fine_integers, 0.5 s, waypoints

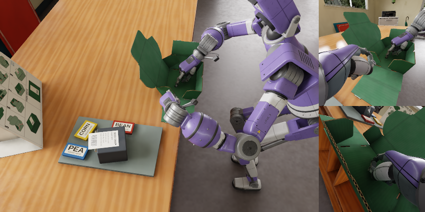R 472 -19 754, 5 4 -100, 83 56 7, 0, tips 33 78 95, 29 110 121, 5 40 64, -10 37 59. L 499 224 829, -28 -50 -82, -70 69 -18, 0, tips 33 -78 95, 28 -110 121, 5 -40 64, -10 -38 59. Base. Camera 467 1089 1737, 8 -68 -73, -99 -14 2
47159,-1902,75371,14582,27545,975,0,3266,7812,9476,2862,10998,12100,532,3987,6441,-1038,3728,5919,49931,22440,82894,9361,-24439,5294,0,3293,-7765,9461,2829,-11027,12114,547,-4042,6370,-1017,-3780,5876,0,0,0

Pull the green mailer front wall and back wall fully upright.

46767,-2234,74046,14671,27767,-18,0,3235,7793,9510,2622,8780,12564,535,3989,6433,-1037,3748,5970,50136,19598,84773,10088,-21216,8488,0,3286,-7776,9453,2827,-11041,12108,544,-4044,6363,-1015,-3782,5869,2,-2,0
